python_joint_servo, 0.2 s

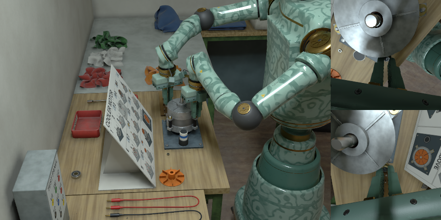R joints 86 10 -92 69 112 -99 -21, 539 -35 115, -1 1 -100, 94 35 -1, 9. L joints 63 22 -67 103 107 -130 48, 439 74 116, 1 0 -100, -94 -34 -1, 9. Torso joints 328. Base. Camera 635 1354 946, -5 -84 -53, -100 7 -1
right.servo_j([1.503, 0.175, -1.607, 1.200, 1.961, -1.727, -0.362])
right.gripper.move(0.009)
left.servo_j([1.104, 0.385, -1.173, 1.796, 1.872, -2.272, 0.833])
left.gripper.move(0.009)
torso.move(0.328)
base.move(0.000, 0.000, 0.000)

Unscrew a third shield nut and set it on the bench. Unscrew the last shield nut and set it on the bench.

right.servo_j([1.474, 0.170, -1.556, 1.192, 1.930, -1.765, -0.727])
right.gripper.move(0.007)
left.servo_j([1.138, 0.398, -1.218, 1.805, 1.869, -2.218, 1.210])
left.gripper.move(0.007)
